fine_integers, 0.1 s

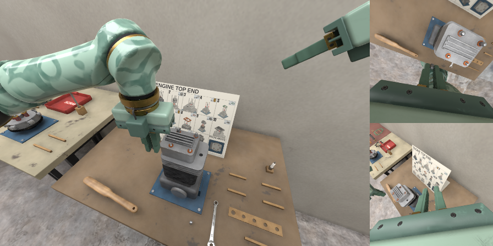R 493 -233 471, 59 40 -70, 57 -82 2, 15. L 399 80 297, -2 -1 -100, -17 -98 1, 10. Base. Head 0 41. Camera 181 -1 567, 75 0 -66, 0 -100 0
49282,-23253,47136,-25801,-8191,-10977,1514,39945,7970,29683,31183,-2748,-303,1016,0,0,0,12,7219

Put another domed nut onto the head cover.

49309,-23192,47145,-25797,-8199,-10974,1514,40985,5546,30536,31351,-1800,-47,0,-14,12,6,9,7219
